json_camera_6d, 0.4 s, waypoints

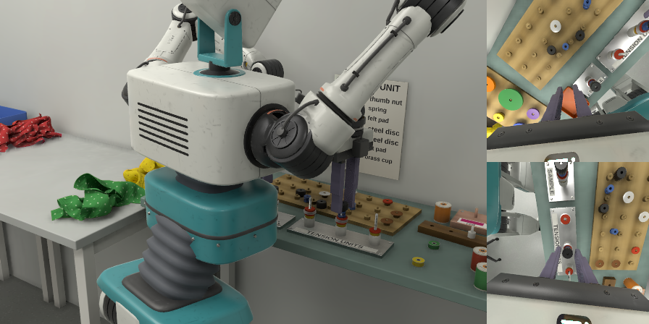R 222 94 1275, -1 94 33, 72 -22 66, 35. L 56 34 1431, 0 95 33, 23 32 -92, 26. Base. Camera 585, 0 -95 -33
{"right": {"position": [0.222, 0.094, 1.275], "rotation": [-0.693, -0.244, 0.678, 0.721, -0.224, 0.656], "gripper": 0.035}, "left": {"position": [0.056, 0.034, 1.431], "rotation": [0.972, -0.074, 0.222, 0.234, 0.318, -0.919], "gripper": 0.026}, "base": [0.000, 0.000, 0.000]}

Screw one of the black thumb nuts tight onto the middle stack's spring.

{"right": {"position": [0.221, 0.094, 1.275], "rotation": [-0.931, -0.128, 0.341, 0.364, -0.303, 0.881], "gripper": 0.035}, "left": {"position": [0.056, 0.034, 1.432], "rotation": [0.972, -0.074, 0.222, 0.234, 0.318, -0.919], "gripper": 0.026}, "base": [0.000, 0.000, 0.000]}
